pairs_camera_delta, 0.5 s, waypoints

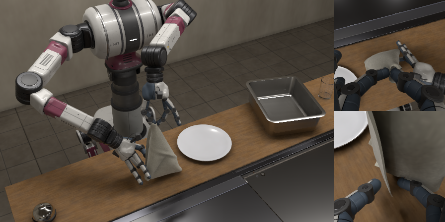R -73 198 1663, 75 54 38, -4 61 -79, 24, tips 0 -22 145, 23 98 133, 0 20 146, -23 98 133. L -38 37 1521, 3 96 27, -99 6 -11, 0, tips 0 10 144, 23 -78 145, 0 -7 144, -23 -78 145. Camera 1231, -1 -79 -61

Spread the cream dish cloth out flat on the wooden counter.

R: position x=+3 y=-1 z=+1 rotation rx=+0.0 ry=+0.1 rz=+0.0 grip=+2 thumb thumb_x=+0 thumb_y=-1 thumb_z=+0 index index_x=+0 index_y=+4 index_z=-4 middle middle_x=+0 middle_y=+1 middle_z=+0 ring ring_x=+0 ring_y=+4 ring_z=-4 | L: position x=+0 y=+0 z=+0 thumb thumb_x=+0 thumb_y=-22 thumb_z=-12 index index_x=+0 index_y=+0 index_z=+0 middle middle_x=+0 middle_y=+31 middle_z=-20 ring ring_x=+0 ring_y=+0 ring_z=+0
